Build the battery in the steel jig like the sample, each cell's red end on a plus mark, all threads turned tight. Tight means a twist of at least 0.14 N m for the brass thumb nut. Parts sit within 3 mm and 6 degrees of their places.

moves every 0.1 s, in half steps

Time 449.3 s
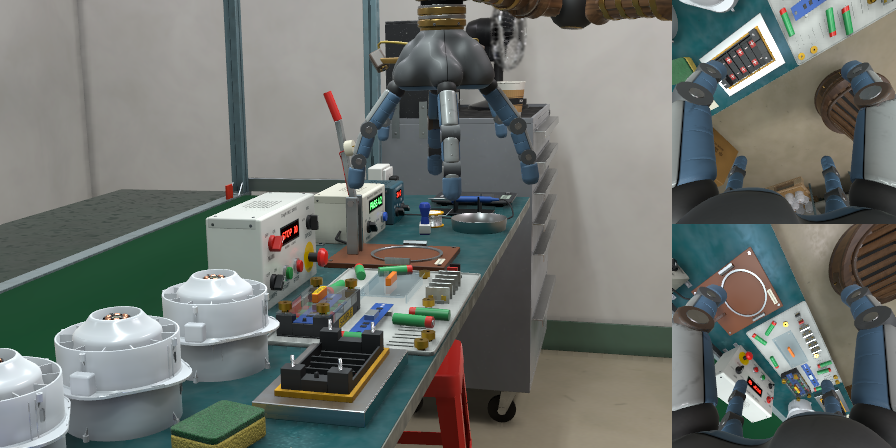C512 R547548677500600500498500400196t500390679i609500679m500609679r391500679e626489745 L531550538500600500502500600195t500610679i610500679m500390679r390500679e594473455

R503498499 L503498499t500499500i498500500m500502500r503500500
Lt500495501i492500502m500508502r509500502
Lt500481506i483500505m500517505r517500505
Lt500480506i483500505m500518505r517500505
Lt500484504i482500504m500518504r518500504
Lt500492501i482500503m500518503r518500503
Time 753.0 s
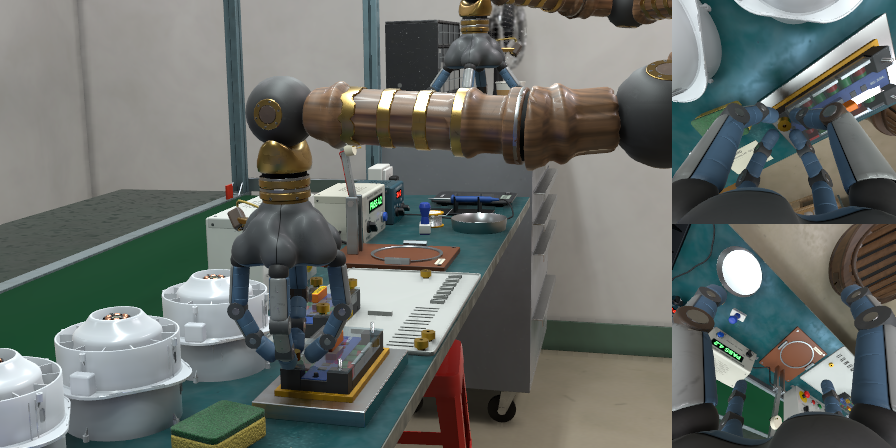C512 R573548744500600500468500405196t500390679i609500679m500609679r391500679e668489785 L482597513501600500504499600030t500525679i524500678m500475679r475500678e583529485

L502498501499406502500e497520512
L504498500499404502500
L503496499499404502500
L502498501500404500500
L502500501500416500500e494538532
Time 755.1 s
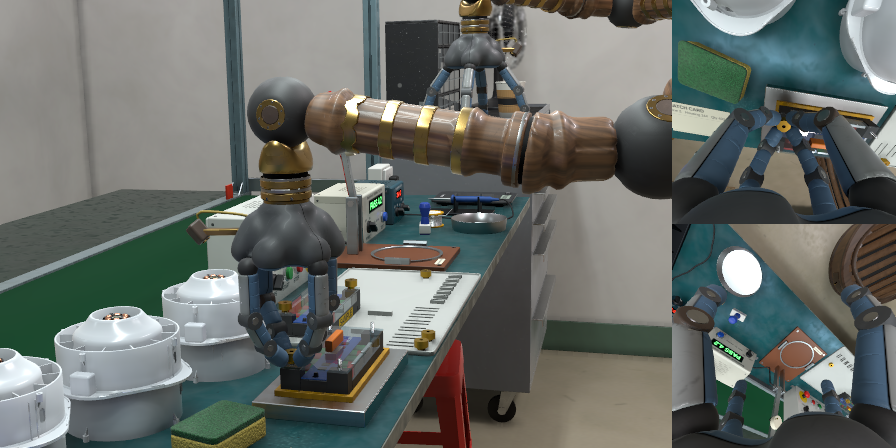C512 R572548744500600500468500405196t500390679i609500679m500609679r391500679e668489785 L482598513500600500447500585015t500518679i518499679m499483679r484501679e583537488

L502496501500598500500i486502492m502513493
L502496501502598501500e492474490
L502496501502598501500i487503493
L503496499500596500500e493476493
L503494499500594500500
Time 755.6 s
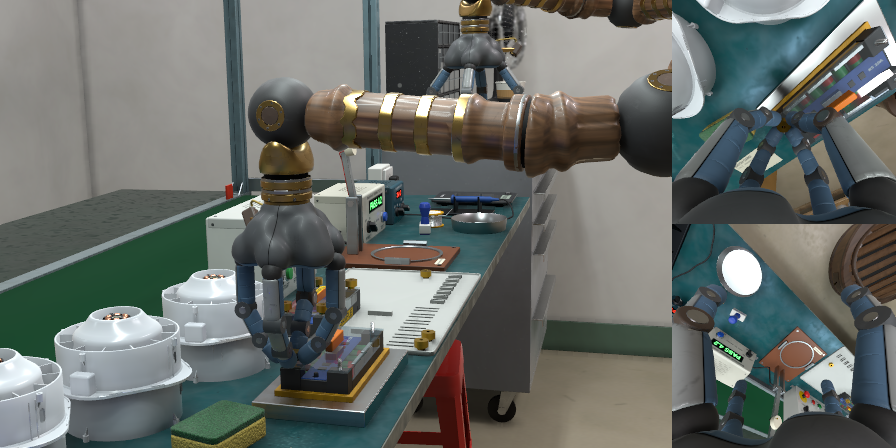C512 R573548744500600500468500405196t500390679i609500679m500609679r391500679e668489785 L482598513500600500538500592014t500517679i518499679m499483679r484500679e583530484

L502496501500592500500e490476496
L502496501500592500500
L502496501500594500500m503513492r512499493e492480497
L502496501500594500500
L503496502500594500500e489478498
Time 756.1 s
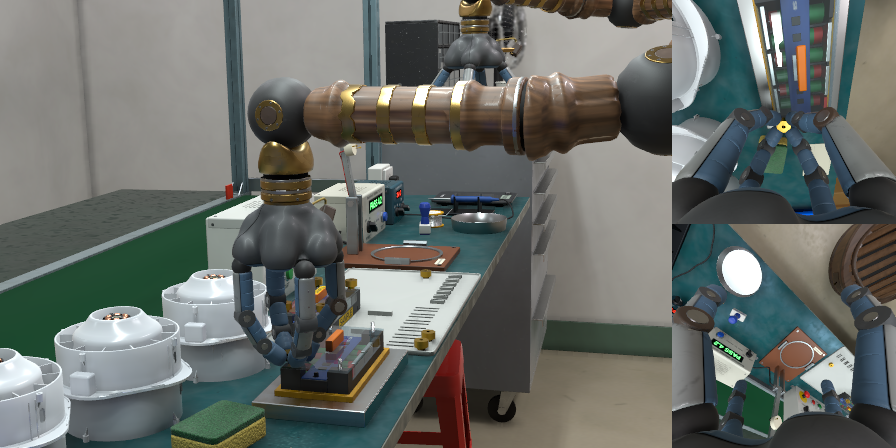C512 R573548744500600500468500405196t500390679i609500679m500609679r391500679e668489785 L482598513500600500596500527014t500517679i518499679m500483679r484500679e582524482

L503496502500594500500i487504492m503513493
L503494499500592500500
L503496499500592500500e490480501
L503496502500594500500
L503494502500594500500
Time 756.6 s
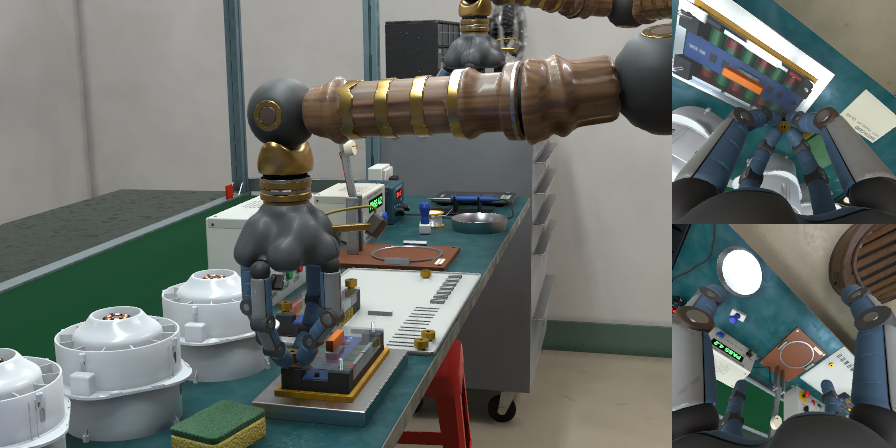C512 R572548744500600500468500405196t500390679i609500679m500609679r391500679e668489785 L482598513500600500586500448014t500517679i518500678m500483678r484500678e582519481

L502496501500592500500e490480501
L502496501500592500500
L504494500500594500500
L504496500500594500500e494486501
L503496499500594500500
